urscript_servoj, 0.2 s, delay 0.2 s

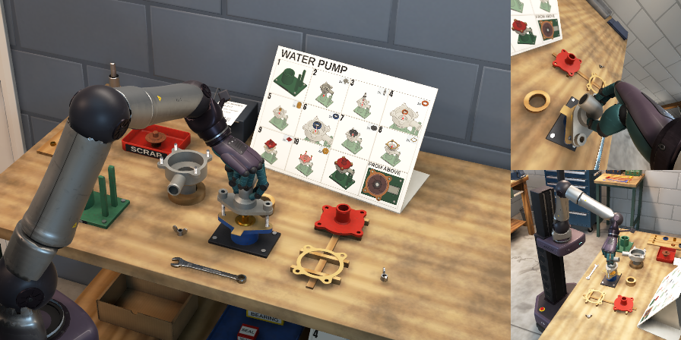R joints 28 28 39 91 -58 71 102, 567 -99 134, 0 0 -100, 29 -96 0, 23, tips 15 28 124, 24 65 125, 6 66 125, -10 42 56, -22 42 51. Torso joints 599. Base. Camera -594 -1039 1187, 65 51 -56, 63 -78 2
servoj([0.4948, 0.4861, 0.6846, 1.5857, -1.0113, 1.2392, 1.7791])
rq_move(195)
set_thumb([0.015, 0.028, 0.124])
set_index([0.024, 0.065, 0.125])
set_middle([0.006, 0.066, 0.125])
set_ring([-0.010, 0.042, 0.056])
set_little([-0.022, 0.042, 0.051])
set_torso([0.599])
set_base([0.000, 0.000, 0.0000])

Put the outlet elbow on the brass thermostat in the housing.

servoj([0.4540, 0.5016, 0.6615, 1.5924, -1.0545, 1.2641, 1.8321])
rq_move(234)
set_thumb([0.017, 0.048, 0.118])
set_index([0.022, 0.055, 0.122])
set_middle([0.006, 0.056, 0.121])
set_ring([-0.011, 0.042, 0.056])
set_little([-0.021, 0.041, 0.051])
set_base([0.000, 0.000, -0.0001])
